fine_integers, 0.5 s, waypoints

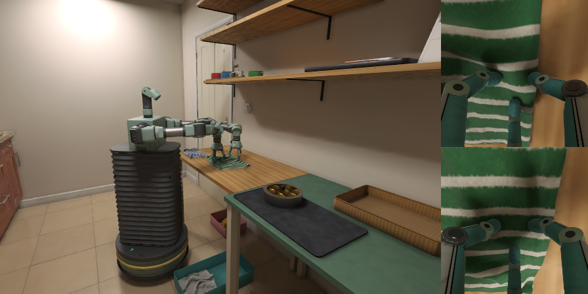R 497 142 21, 0 0 -100, -100 8 0, 44, tips 0 -30 147, 26 15 147, -26 15 146. L 645 212 21, 0 0 -100, 57 82 0, 44, tips 0 30 147, 26 -15 146, -26 -15 146. Base. Camera 632 -1552 546, -6 97 -24, 100 7 1
49694,14188,2097,21264,-23105,-46,4433,0,-3027,14680,2617,1506,14697,-2599,1505,14641,64530,21229,2147,9337,29996,39,4422,0,3025,14679,2603,-1508,14648,-2608,-1481,14623,0,0,0

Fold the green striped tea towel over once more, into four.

49719,14214,1515,21277,-23100,-51,4389,0,-3008,14676,2611,1494,14703,-2566,1490,14631,64470,21180,1562,9338,29990,45,4386,0,3021,14683,2581,-1507,14649,-2588,-1457,14618,-6,1,0
